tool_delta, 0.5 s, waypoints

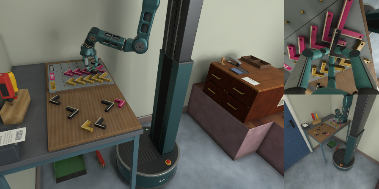R -302 553 1120, 1 100 -1, 81 -1 -59, 16, tips 0 -16 151, 15 8 152, -14 8 151. Base. Camera 1487, 4 55 84, 100 -6 0

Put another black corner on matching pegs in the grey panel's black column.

R567386498501500503485t500518490i477487485m521488486 B500500500
